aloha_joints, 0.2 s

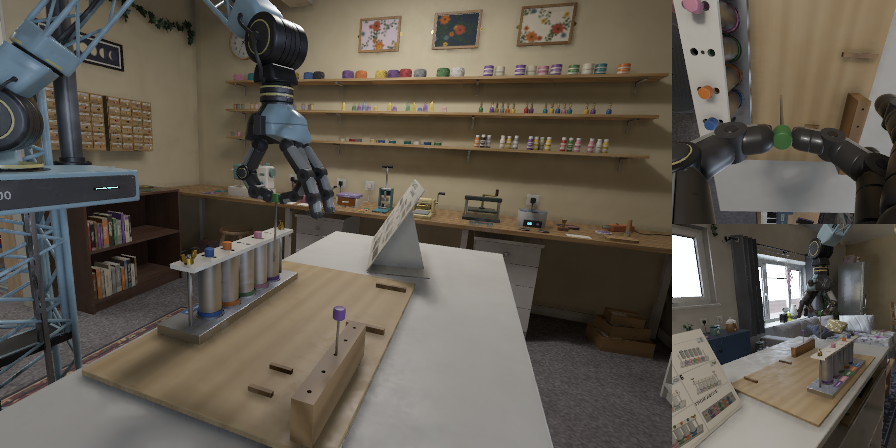R joints -53 33 -48 109 32 51 -16, 651 171 265, 2 1 -100, 100 9 2, 12, tips 0 -20 157, 30 94 176, 0 15 159, -30 94 176. Torso joints 590. Base. Camera 1042 -391 369, -42 88 -21, 90 44 5
[-0.926, 0.571, -0.842, 1.906, 0.555, 0.891, -0.279, 0.08, 0.000, -0.020, 0.157, 0.030, 0.094, 0.176, 0.000, 0.015, 0.159, -0.030, 0.094, 0.176, 0.590, 0.000, 0.000, 0.000]

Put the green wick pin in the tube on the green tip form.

[-1.039, 0.501, -0.882, 1.990, 0.512, 0.874, -0.206, 0.00, 0.000, -0.014, 0.154, 0.030, 0.094, 0.176, 0.000, 0.005, 0.155, -0.030, 0.094, 0.176, 0.592, 0.000, 0.000, 0.000]
